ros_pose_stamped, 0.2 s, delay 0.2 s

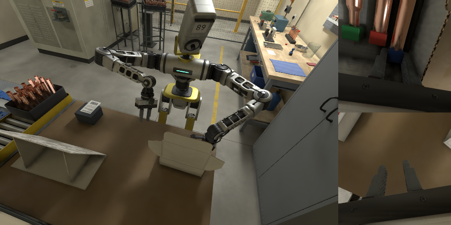R 414 -140 979, 42 0 -91, 65 -70 30, 30. L 452 201 849, -1 -14 -99, -100 6 0, 26. Base. Camera 972 89 1630, -70 -12 -70, -24 97 7
right_pose: {position: {x: 0.4140, y: -0.1400, z: 0.9794}, orientation: {x: 0.900, y: 0.378, z: 0.201, w: 0.083}}
right_gripper: {position: 0.0303}
left_pose: {position: {x: 0.4521, y: 0.2008, z: 0.8486}, orientation: {x: 0.684, y: -0.726, z: 0.050, w: 0.053}}
left_gripper: {position: 0.0259}
base: {forward: 0.0000, left: 0.0000, turn_left: 0.000}

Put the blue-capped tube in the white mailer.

right_pose: {position: {x: 0.4140, y: -0.1400, z: 0.9792}, orientation: {x: 0.900, y: 0.378, z: 0.201, w: 0.083}}
left_pose: {position: {x: 0.4523, y: 0.2008, z: 0.8470}, orientation: {x: 0.684, y: -0.726, z: 0.046, w: 0.050}}
left_gripper: {position: 0.0368}
base: {forward: 0.0001, left: 0.0000, turn_left: 0.000}
